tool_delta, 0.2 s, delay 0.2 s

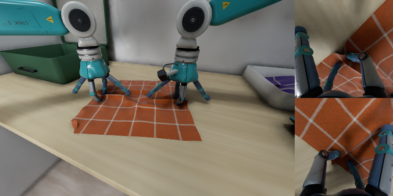R 102 202 293, 0 100 0, 9 0 100, 26, tips 0 -19 123, 96 0 109, 0 21 123, -94 0 110. L -162 202 319, 1 100 0, 6 0 100, 25, tips 0 18 123, 97 0 108, 0 -20 123, -96 0 109. Base. Head 4 34. Camera 1014, 0 56 83, 100 0 0

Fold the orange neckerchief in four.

R500500503500500500488t500507500i501500500m500494500r498500498 L501500502501500500487t500493500i500500500m500506500r500500500
